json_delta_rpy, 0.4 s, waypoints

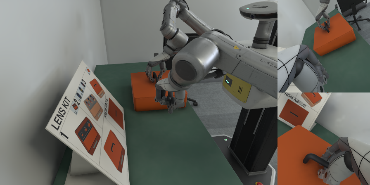R 540 -56 917, 4 7 -100, 100 -3 3, 7, tips 17 41 132, 24 66 134, 6 62 133, -12 73 131. L 561 305 973, 0 0 -100, -25 97 0, 0, tips 23 -48 87, 19 -51 134, 6 -47 81, -11 -44 72. Base. Camera 698 751 1300, -7 -87 -49, -99 10 -3

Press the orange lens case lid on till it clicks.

{"right": {"position": {"x": -0.7, "y": -0.5, "z": -3.4}, "rotation": {"roll": -0.6, "pitch": 0.5, "yaw": 0.1}, "grip": 0.50, "thumb": {"thumb_x": -4.4, "thumb_y": -28.1, "thumb_z": 2.3}, "index": {"index_x": 0.5, "index_y": 11.6, "index_z": 1.7}, "middle": {"middle_x": 1.1, "middle_y": 22.6, "middle_z": 2.7}, "ring": {"ring_x": 0.0, "ring_y": 3.5, "ring_z": 0.0}}, "left": {"position": {"x": -0.4, "y": -0.6, "z": 0.4}, "thumb": {"thumb_x": 0.0, "thumb_y": -0.3, "thumb_z": -0.2}, "index": {"index_x": -0.1, "index_y": 0.1, "index_z": 0.1}, "middle": {"middle_x": 0.0, "middle_y": 0.0, "middle_z": -0.1}, "ring": {"ring_x": 0.2, "ring_y": 0.6, "ring_z": 0.2}}, "base": {"forward": 0.1, "left": -0.4, "turn_left": 0.0}}
